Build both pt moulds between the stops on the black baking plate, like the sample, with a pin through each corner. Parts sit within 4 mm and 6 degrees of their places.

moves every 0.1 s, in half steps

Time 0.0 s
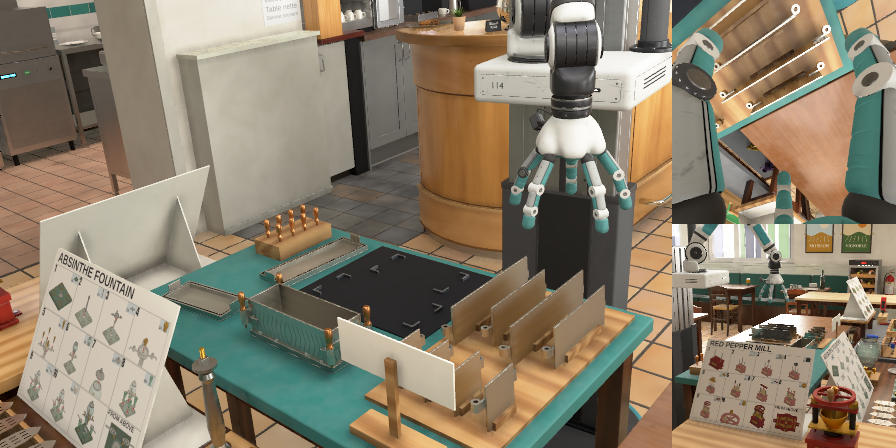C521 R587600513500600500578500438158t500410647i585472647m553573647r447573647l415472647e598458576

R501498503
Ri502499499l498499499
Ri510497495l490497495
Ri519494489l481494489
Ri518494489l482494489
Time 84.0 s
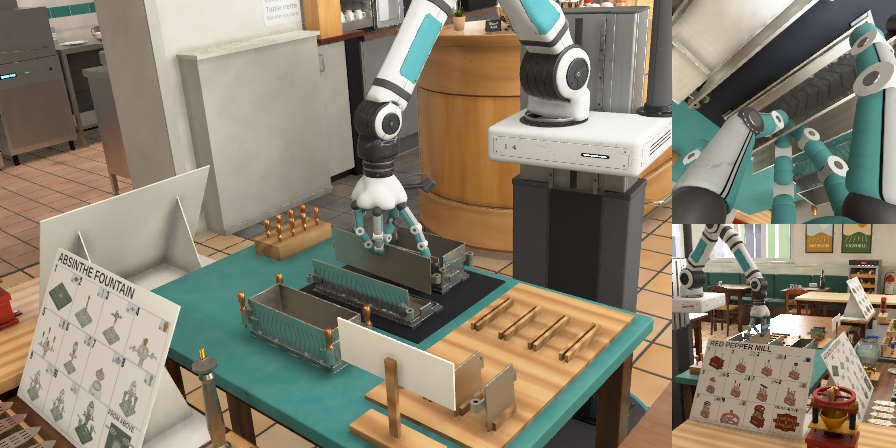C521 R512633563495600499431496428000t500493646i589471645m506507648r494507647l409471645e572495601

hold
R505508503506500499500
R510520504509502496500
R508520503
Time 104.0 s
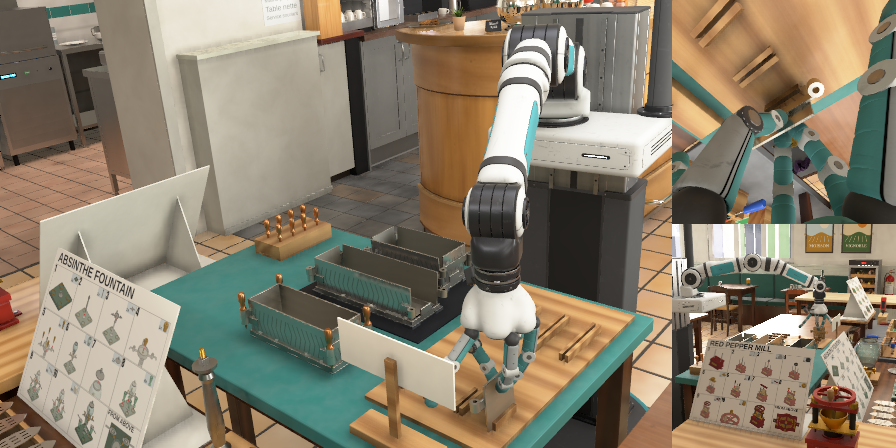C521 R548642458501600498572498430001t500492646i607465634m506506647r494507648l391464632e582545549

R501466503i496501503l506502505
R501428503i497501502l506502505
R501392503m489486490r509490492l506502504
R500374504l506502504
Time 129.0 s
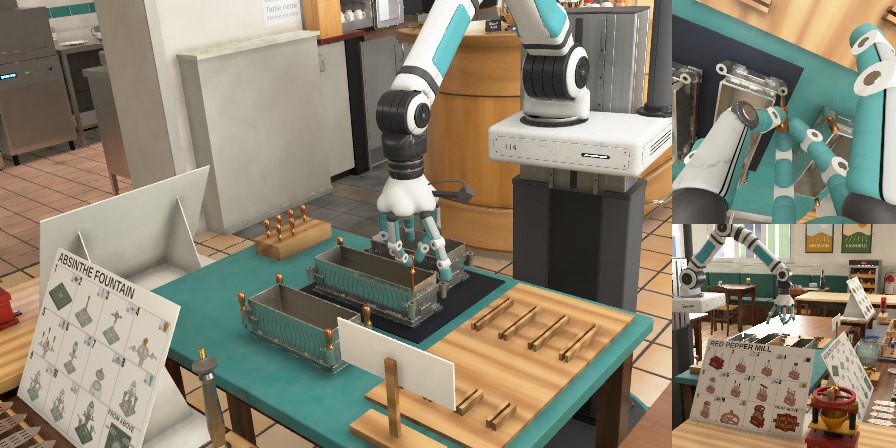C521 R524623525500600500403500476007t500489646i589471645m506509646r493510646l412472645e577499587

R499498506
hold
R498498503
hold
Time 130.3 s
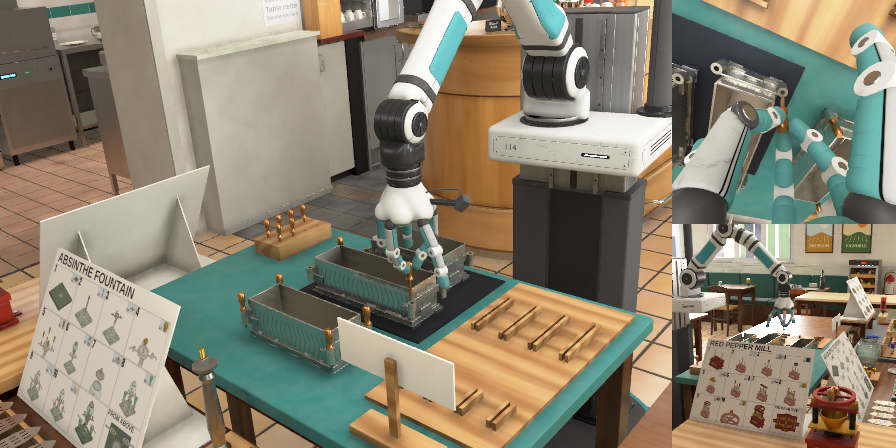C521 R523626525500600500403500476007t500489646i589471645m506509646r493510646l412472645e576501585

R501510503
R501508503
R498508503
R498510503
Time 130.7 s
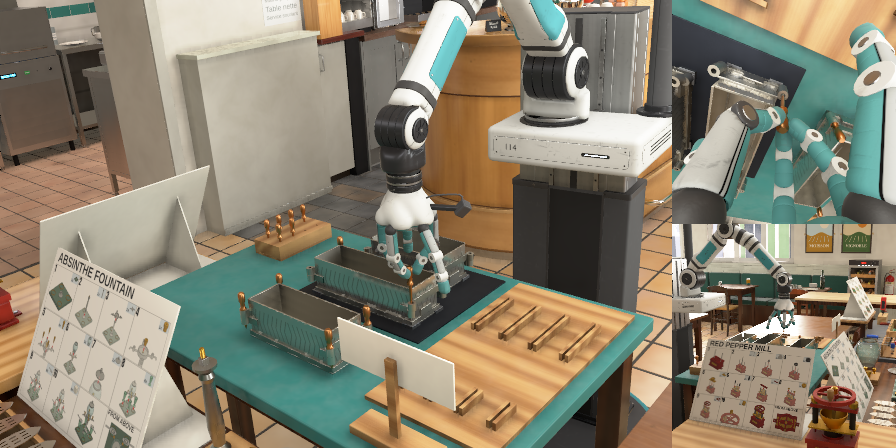C521 R523629525500600500403500476007t500489646i589471645m506509646r493510646l412472645e575502585

R498510503
R500508504
R501508503
R501508503
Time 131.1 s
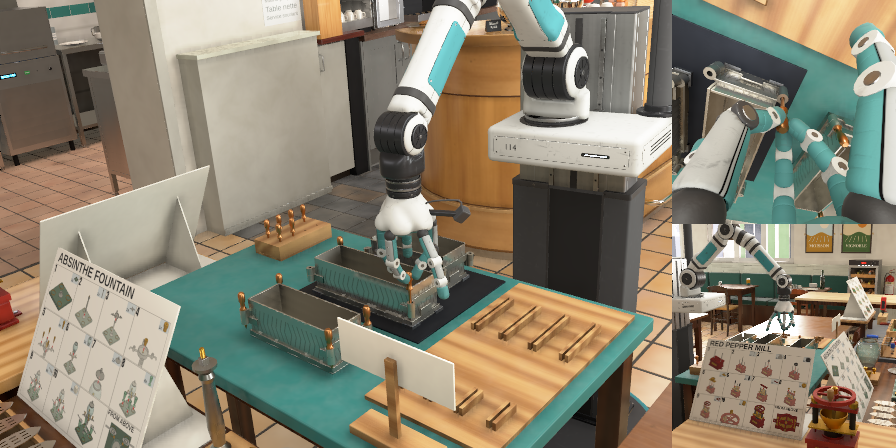C521 R522631525500600500403500476007t500489646i589471645m506509646r493510646l412472645e574503584

R499510502
R501510503
R501510503
R501508503
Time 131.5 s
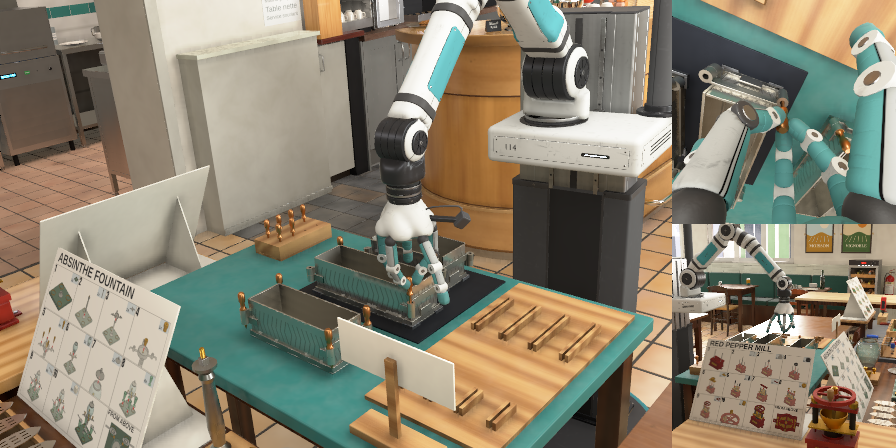C521 R522634525500600500403500476007t500489646i589471645m506509646r493510646l412472645e573504583

R501508503
R501508503
R501510503
R501510503
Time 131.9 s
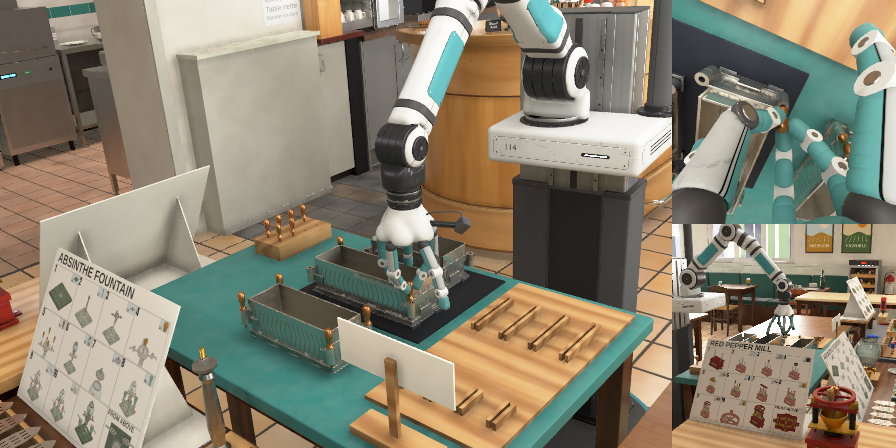C521 R522636525500600500403500476007t500489646i589471645m506509646r493510646l412472645e573505582

R502508504
R502506504
hold
hold
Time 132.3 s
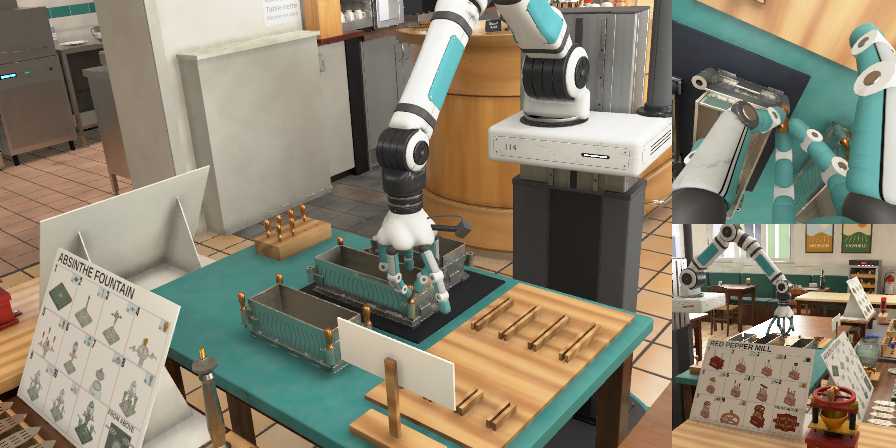C521 R523638526500600500403500476007t500489646i589471645m506508646r493510646l412472645e572505582

R499498502t500513492m491491492r508488491
Rt500504498m497497498r502496498
Rt500499500m500501500r500501500
R501496503
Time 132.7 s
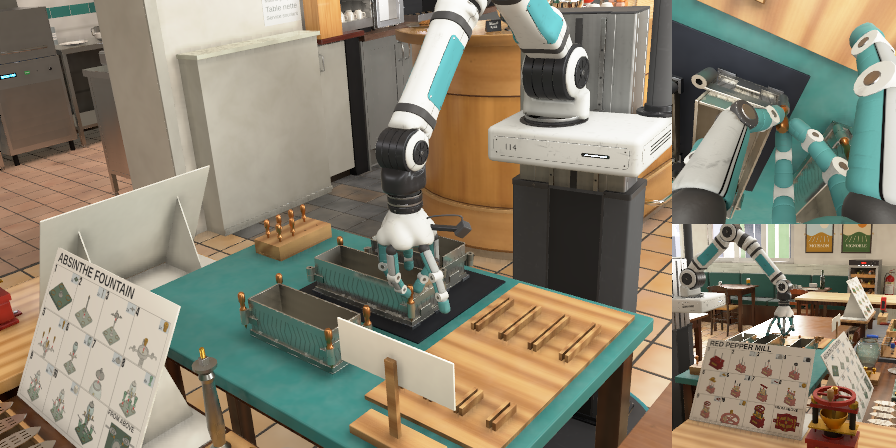C521 R523638526500600500403500476010t500487647i589471645m507510647r492511647l412472645e572506582

Rm500501500r500501500
Rt500500499m500501499
Rt500497499m502502499r498502499
Rt500496499m503503499r498503499
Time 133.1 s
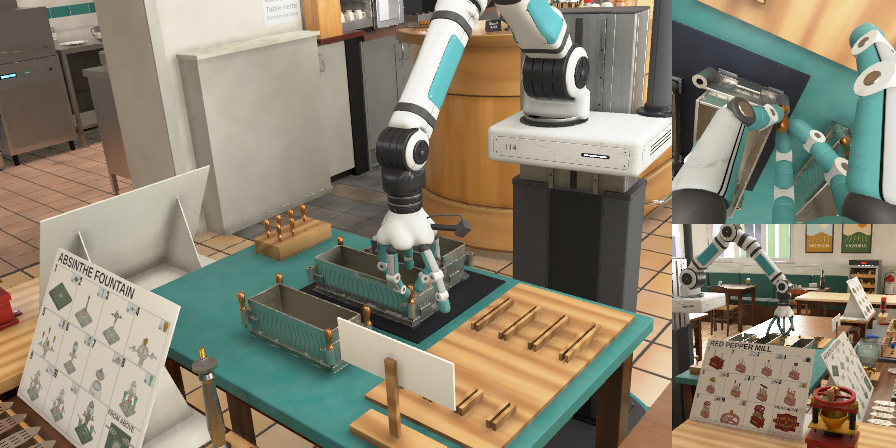C521 R523638526500600500403500476013t500486646i589471645m508511646r491512647l412472645e572505582

Rm502503500
Rt500499500i510497495m502503500l490497495
Rt500499501i513496492m501502501l484495491
R501492503t500498501i513496492m502503500r499502500l484495491
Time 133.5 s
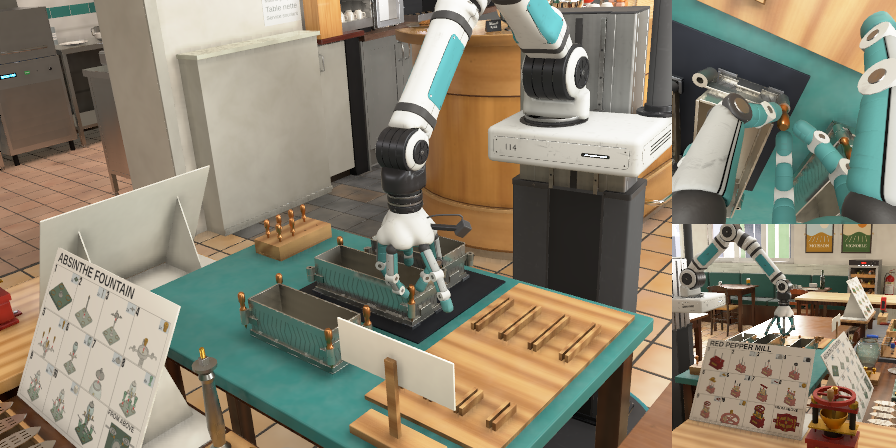C521 R523637526500600500403500476020t500482646i598468640m510514646r489515646l401468640e572505582

R501476503i513496491l486495490
R499460506500498500500t500498500i510497492l490496492
R495450511t500499500i509497493l495498495
R487458532500496500500l496499496
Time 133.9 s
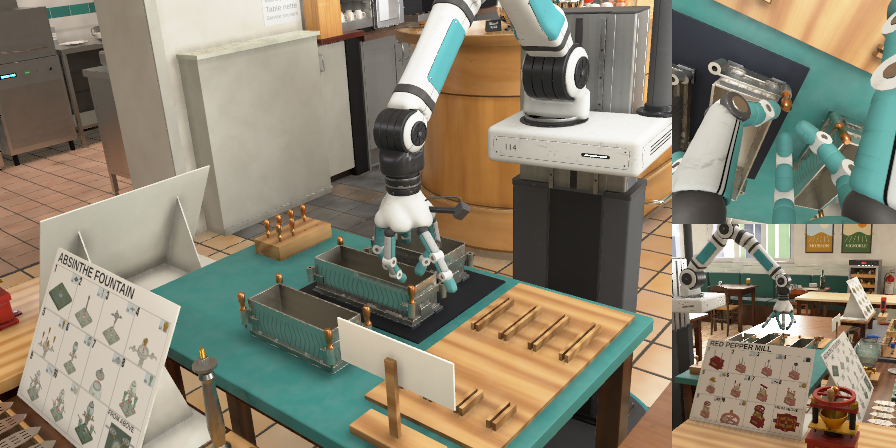C521 R522629527500600500403500475024t500480646i611464631m512516646r489516646l391464632e575502585

R472478567500492500500l496499496
R458494601500488500500l498499498
R449498619500486500500
R445498626500486500500l497499498
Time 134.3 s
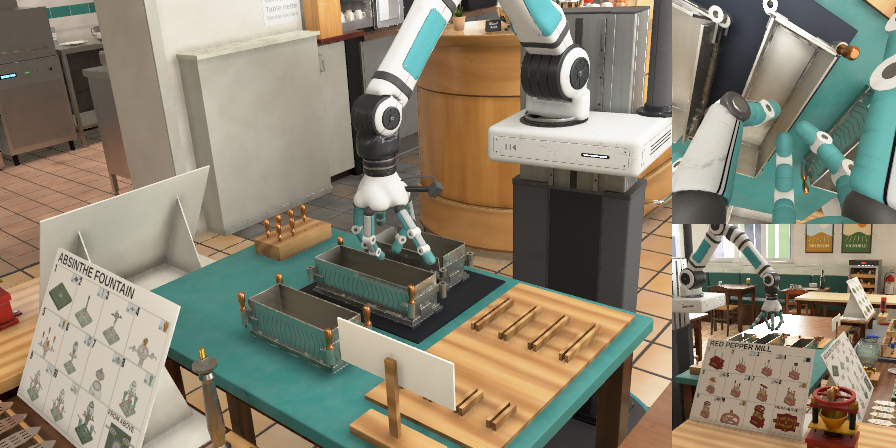C521 R512628550500600500406500466024t500480646i613463629m512516646r489516646l391464633e573497595

R447500627502486501500l496499496
R447500627502486501500
R447502627502486501500
R447502627502486501500
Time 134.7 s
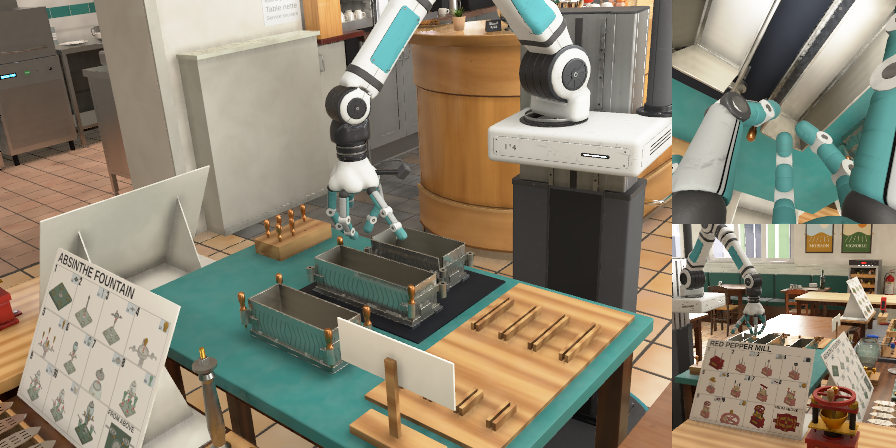C521 R500628578500600500410500456024t500480646i613463629m512516646r489516646l387463629e569495607

R447504627502484501500
R447504627502484501500
R445506626502486501500
R447506627502486501500
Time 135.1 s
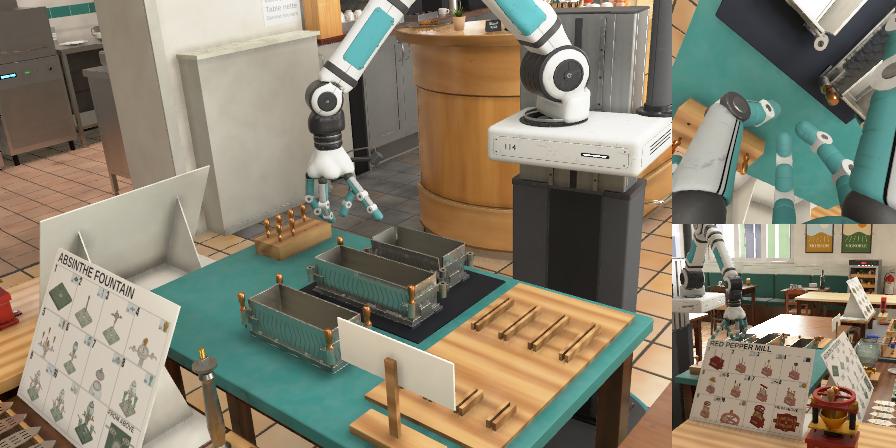C521 R488629606500600499416499446024t500480646i613463629m512516646r489516646l387463629e563497618

R447506627502486501500
R447504627502486501500
R447504627502484501500
R449504624502486501500
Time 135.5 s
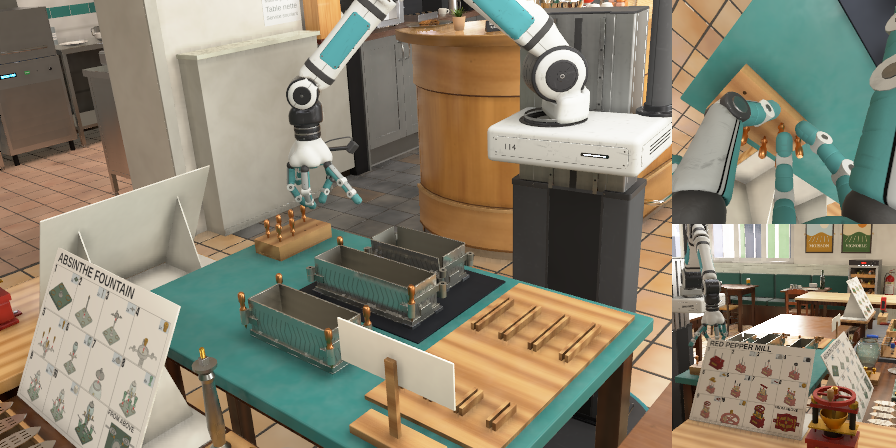C521 R476631634500600499423499436024t500480646i613463629m512516646r489516646l387463629e555502630

R450502618502486501500
R459500597502488501500
R474498564502494501500
R488498530502496501500
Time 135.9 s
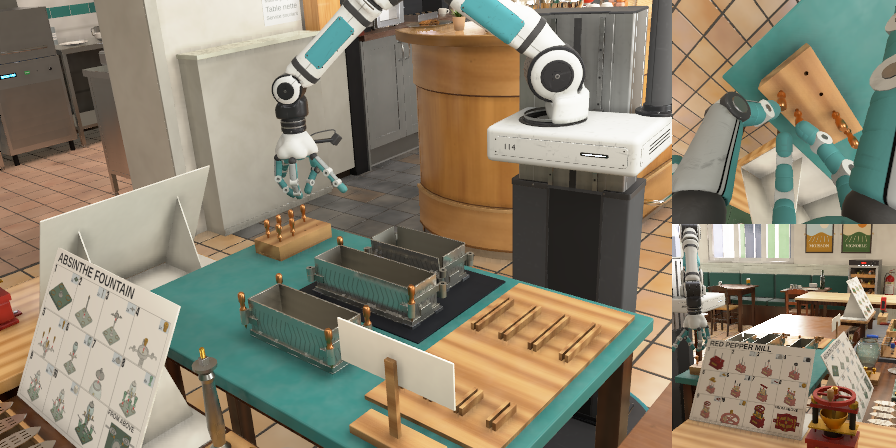C521 R468631653500600499428499431024t500480646i613463629m512516646r489516646l387463629e550508639

R498498511
R502498501
hold
hold
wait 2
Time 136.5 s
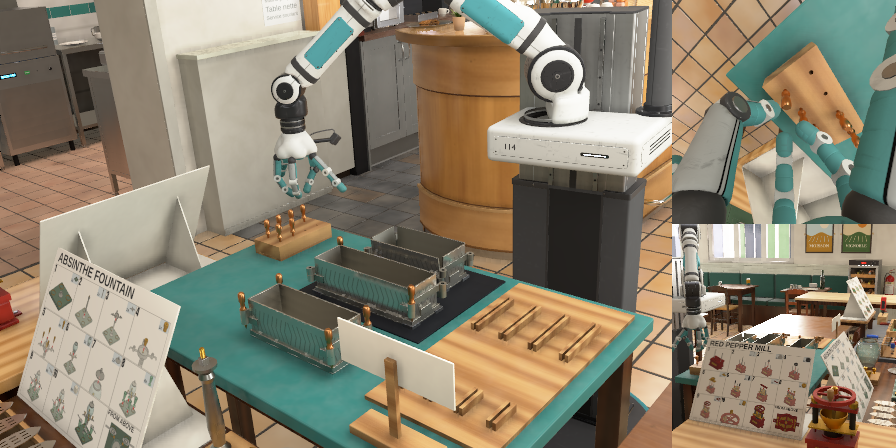C521 R468631653500600500428500430024t500480646i613463629m512516646r489516646l387463629e549508640

R505496496
hold
hold
hold
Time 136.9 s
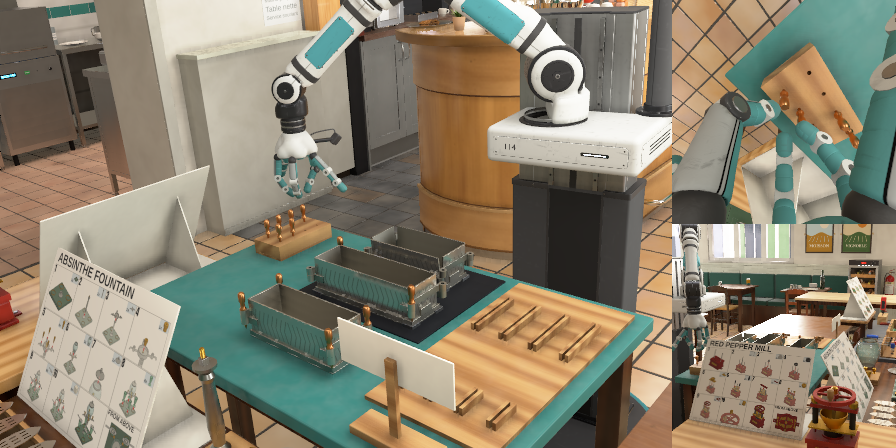C521 R468631653500600500428500430024t500480646i613463629m512516646r489516646l387463629e550508639

R503512499
R502526497
R501530498
R503528499t500501500r500499500
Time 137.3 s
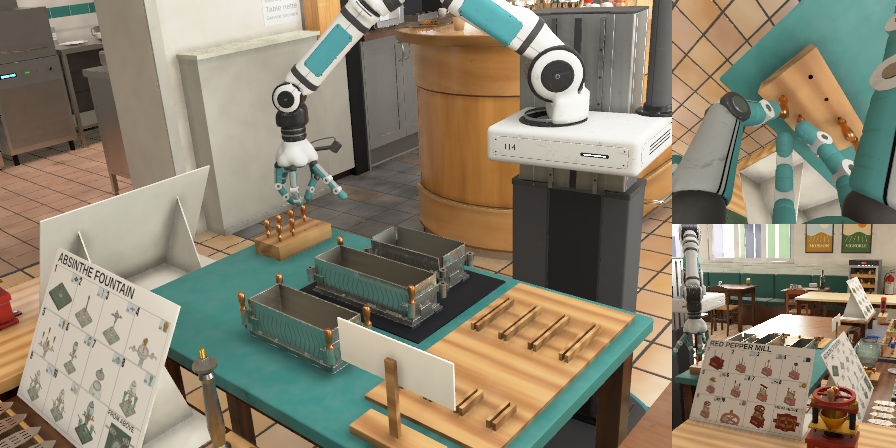C521 R468637652500600500428500430024t500480646i613463629m512516646r489516646l387463629e547510640

R504524500500502500500t500504500m498497500r502497500
R503520499t500504500
R502512501t500504500m498497500r502497500
R502506501t500504500m497497500r502496500
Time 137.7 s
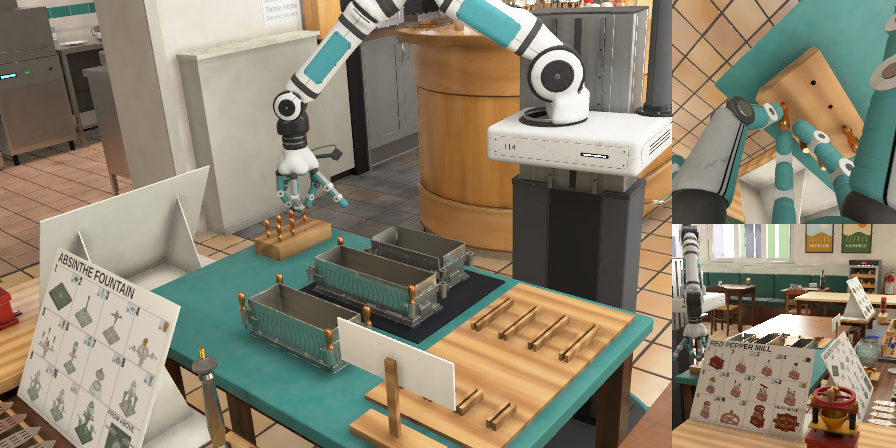C521 R468641653500600500428500431016t500485646i613463629m510514646r490513646l387463629e546513640

Rt500504500m497497500r502497500
Rt500504500m497496500r503496500
R503498499t500505500m498496500r503496500
Rt500504498m498497498r502497498l501500501
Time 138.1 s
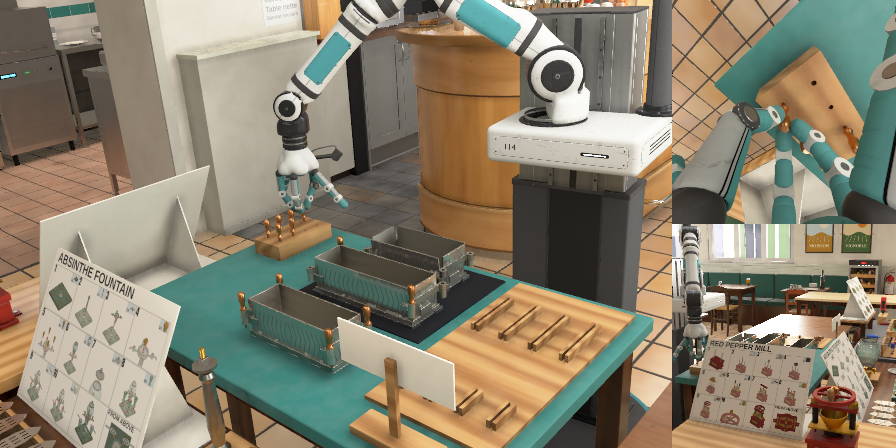C521 R468641653500600500428500431011t500488647i613463629m508511647r492511647l387463629e545513640

R503496499t500514491i497501502m493490492r508490492l504501504
R503486499t500523482i494502505m487483485r513483485l506502505
R503470499t500525481i494502505m486481484r514481484l506502505
R503436495500498500500i494502505l506502505
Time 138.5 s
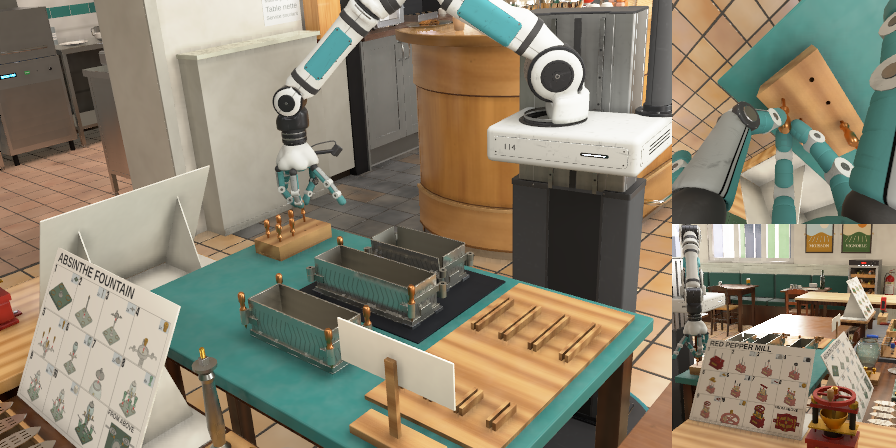C521 R468637652500600500428500431007t500490645i607465634m507510646r493510646l393465634e547511640

R504408486t500523483i494502505l506502505
R508408458500492500500i494502504l506502505
R509428425500486500500i494502504l506502504
R510458398500480500500i494502504l506502504
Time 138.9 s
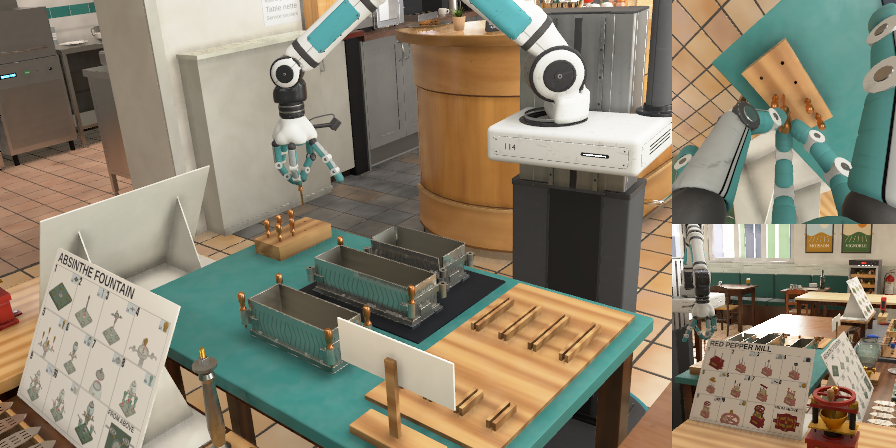C521 R469620643499600500432500427007t500490645i600467639m507510646r493510646l399467639e555502634

R511484380500478500500i493502504l506502503
R513498374500478500500i493502504l506502503
R513498374498476499500i494502503l505502503
R514498375498476499500i495502503l506502503
